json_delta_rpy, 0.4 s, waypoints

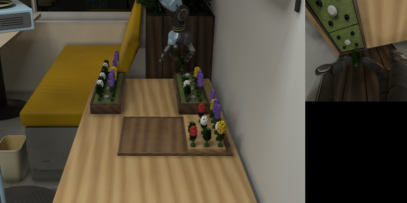R 932 0 140, 28 23 -93, -65 76 -1, 25, tips 0 -24 175, 30 102 174, 0 24 177, -30 98 175. Base. Camera -223 -1707 780, 46 80 -39, 87 -50 0

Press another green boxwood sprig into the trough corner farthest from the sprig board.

{"arm": {"position": {"x": 0.2, "y": 0.0, "z": -9.2}, "grip": 0.07, "thumb": {"thumb_x": 0.0, "thumb_y": 7.2, "thumb_z": -2.1}, "index": {"index_x": 0.0, "index_y": -0.4, "index_z": 0.2}, "middle": {"middle_x": 0.0, "middle_y": -11.9, "middle_z": -3.6}, "ring": {"ring_x": 0.0, "ring_y": -0.1, "ring_z": 0.1}}}
